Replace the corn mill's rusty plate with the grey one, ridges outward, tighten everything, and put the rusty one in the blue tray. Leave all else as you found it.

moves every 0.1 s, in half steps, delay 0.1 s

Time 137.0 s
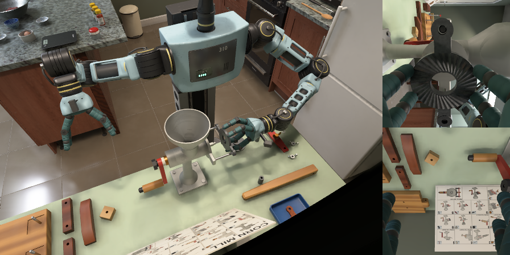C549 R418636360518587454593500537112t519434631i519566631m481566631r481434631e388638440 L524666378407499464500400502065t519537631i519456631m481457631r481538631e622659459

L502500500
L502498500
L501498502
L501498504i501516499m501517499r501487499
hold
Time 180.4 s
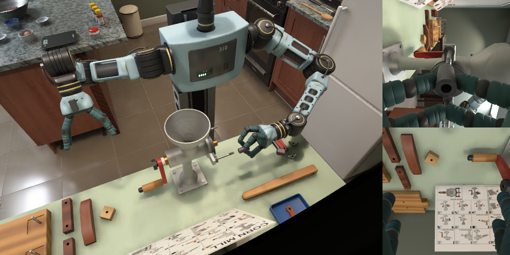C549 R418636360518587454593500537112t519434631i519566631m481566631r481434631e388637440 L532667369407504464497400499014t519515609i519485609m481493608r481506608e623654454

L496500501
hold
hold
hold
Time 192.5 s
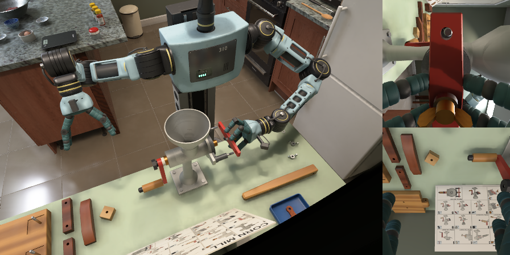C549 R418636360518587454593500537112t519434631i519566631m481566631r481434631e388638440 L521667377407500463500400500025t519520608i519479609m481479609r481521608e621658455

L492496500
L492496500
L490498498i500513491r500488493
L490498498
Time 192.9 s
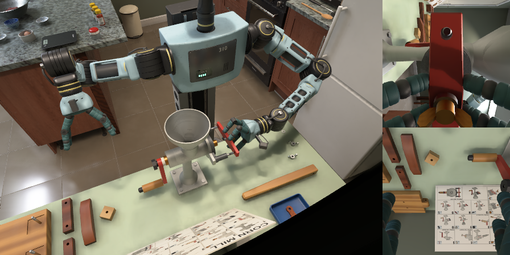C549 R418636360518587454593500537112t519434631i519566631m481566631r481434631e388638440 L520667376407502463498400500025t519520608i519479609m481479609r481521608e621657454

L490498498
L490498500
hold
hold
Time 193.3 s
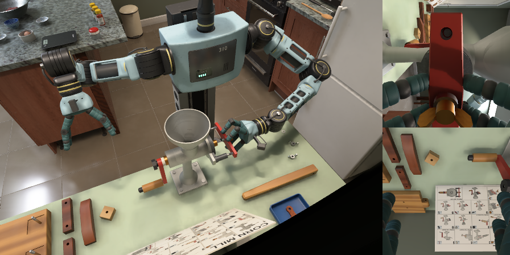C549 R418636360518587454593500537112t519434631i519566631m481566631r481434631e388638440 L518667376407502463498400499025t519520608i519479609m481479609r481521608e621658453

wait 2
L494498501
L486498497
L479498495
L475498492
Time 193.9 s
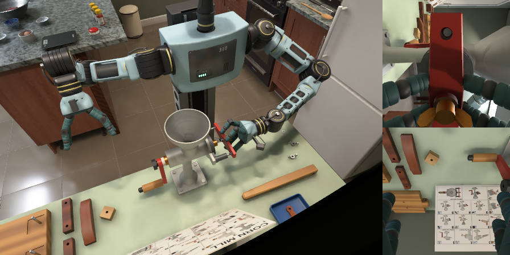C549 R418636360518587454593500537112t519434631i519566631m481566631r481434631e388638440 L517667375407502463498400500025t519520608i519479609m481479609r481521608e620658452

L479498495
L484500496t500494497i500511493m500510494r500491495
Lt500498499i500504498m500503498r500497498
Lt500501500i500499500m500499500r500501500
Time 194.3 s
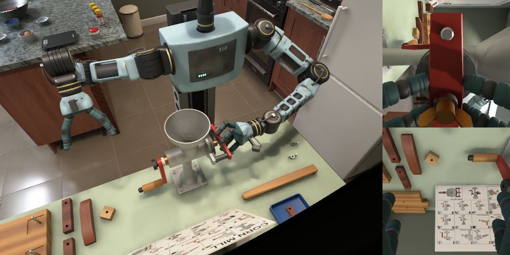C549 R418636360518587454593500537112t519434631i519566631m481566631r481434631e388638440 L514667374407502463498400500025t519520608i519479609m481479609r481521608e618658449

Lt500503500i500497500m500497500r500503500
L498498501t500503501i500496501m500496501r500504501
Lt500504502i500496502m500496502r500504502
Lt500503502
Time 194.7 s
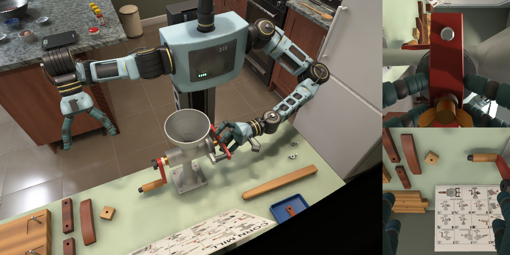C549 R419636360518587454593500537112t519434631i519566631m481566631r481434631e388638440 L513667374407502463498400499031t519523609i519476609m481476609r481524609e618658448

hold
Lt500501501r500501501
hold
hold
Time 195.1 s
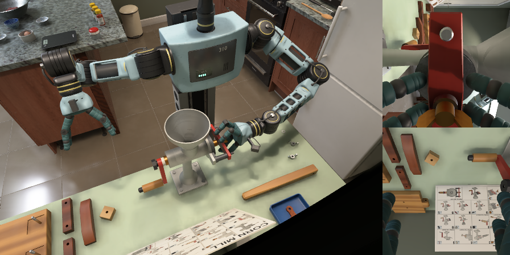C549 R418636360518587454593500537112t519434631i519566631m481566631r481434631e388638440 L513667374407502463498400499037t519526611i519473611m481474611r481526611e618658448

hold
L515500508
L530500513
L554500524
L574500533500500498500e538476555
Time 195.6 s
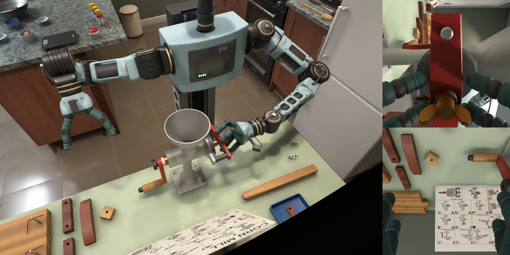C549 R418636360519587454593500537112t519434631i519566631m481566631r481434631e388638440 L515667374407502463498400499037t519527611i519473611m481474611r481527611e618658450

L588502544505500487500e553446562
L598504553511500472500t500496498i500504498m500504498r500496498
L600510564525500450500t500490498i500510498m500510498r500490498
L600514570539498433500t500492499i500507499m500507499r500493499
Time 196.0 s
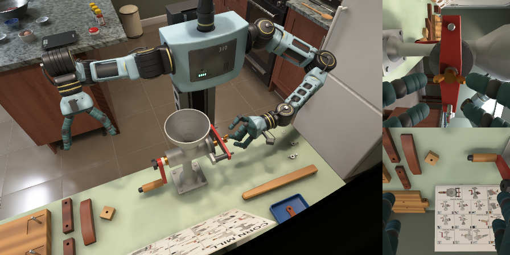C549 R419636360519587454593500537112t519434631i519566631m481566631r481434631e388637440 L528668381408511462490401496033t519524610i519475610m481475610r481525610e626652459

L591520568557490434500t500497498i500505497m500505497r500495497
L580524561572478441500t500497500i500504500m500504500r500496500
L564530551585462457500t500497499i500505498m500505498r500495498
L552532541591448467500t500494496i500509495m500508495r500491495e487396495
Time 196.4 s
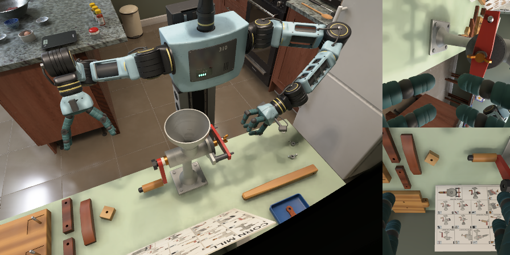C549 R418636360518587454593500537112t519434631i519566631m481566631r481434631e388638440 L540671390417545466463411473020t519518609i519482608m481482608r481518608e633626466

L544536538593436473500t500498499i500502499m500502499r500498499e488428491
L538536536591428475500t500501501i500498502m500498502r500502502e487450485
L537536536585420473500e488466481
L534536537579416472500e484466471
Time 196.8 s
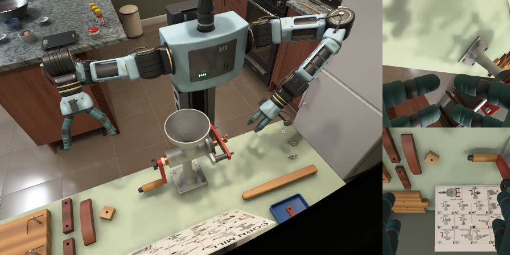C549 R419636360518587454593500537112t519434631i519566631m481566631r481434631e388637440 L548678397438574475470447420013t519515608i519486608m481485607r481514608e632614466

L534536537573412471500t500501501e483472467
L535538535568408467500e479466458
L535538535560404465500
L535538535555402462500e472472446
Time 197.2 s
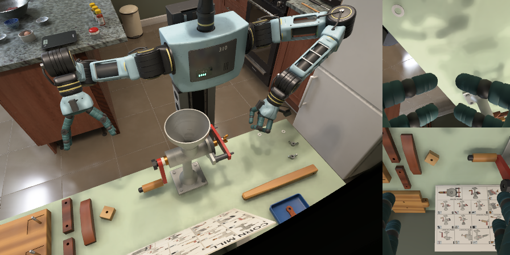C549 R419636360518587454593500537112t519434631i519566631m481566631r481434631e388638440 L554684403460590484508486401016t519516609i519484609m481484609r481516609e630609462

L535538535547400460500e467474440
L532540537541400459500
L529544532530410460500
L524548527523426466500
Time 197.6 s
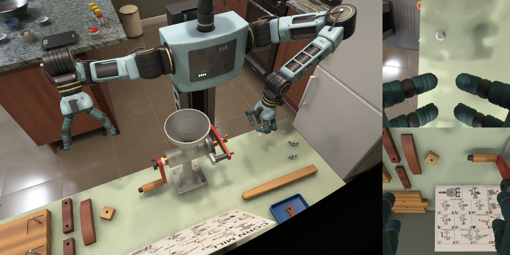C549 R418636360518587454593500537112t519434631i519566631m481566631r481434631e388637440 L560691408485599494557503418016t519516609i519484609m481484609r481516609e625605454

L516548518514450477500
L509542513508470485500e482516463
L504528507
hold
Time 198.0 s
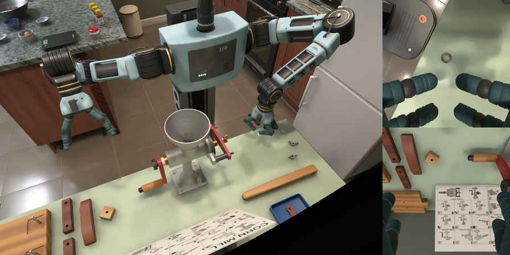C549 R418636360518587454593500537112t519434631i519566631m481566631r481434631e388637440 L562698411499600500577501437016t519516609i519484609m481484609r481516609e620604445

hold
hold
L501500502
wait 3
L501510502
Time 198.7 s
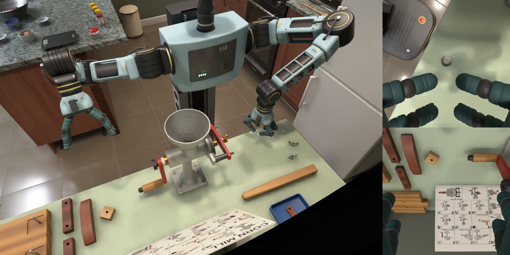C549 R418636360518587454593500537112t519434631i519566631m481566631r481434631e388637440 L562699411500600500578500438016t519516609i519484609m481484609r481516609e620606444

L501522502
L501538502e503532488
L501548502e505548487
L501552502e505552487
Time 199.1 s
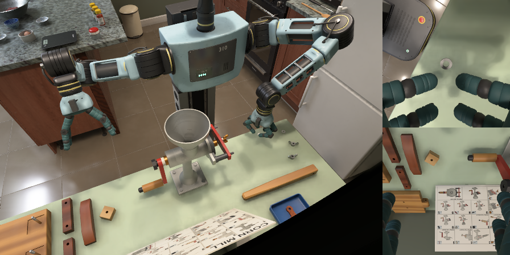C549 R418636360518587454593500537112t519434631i519566631m481566631r481434631e388637440 L563703411500600500578500438016t519516609i519484609m481484609r481516609e620607443

L501548502e506552491
L501536502e509544498
L500524502e506536499
hold
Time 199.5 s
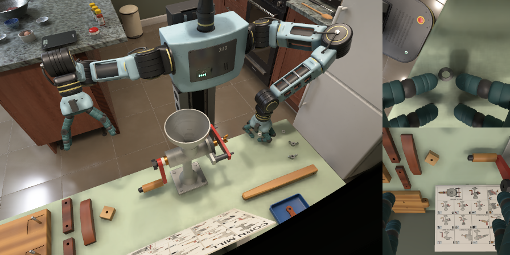C549 R418636360518587454593500537112t519434631i519566631m481566631r481434631e388638440 L563709411500600500578500438016t519516609i519484609m481484609r481516609e621616441

L501506502
hold
Lt500495500i500505500m500505500r500495500
hold
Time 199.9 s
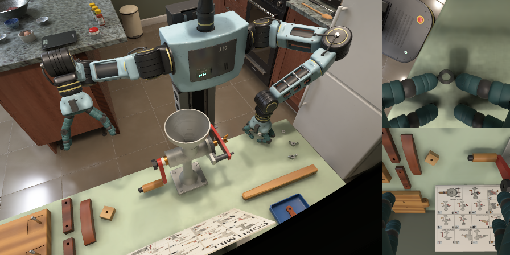C549 R418636360518587454593500537112t519434631i519566631m481566631r481434631e388637440 L563711411500600500578500438016t519516609i519484609m481484609r481516609e622618442

Lt500495500i500505500r500495500
Lt500495500i500505500m500505500r500495500
Lt500495500i500505500r500495500
Lt500500501i500500501m500505500r500495500
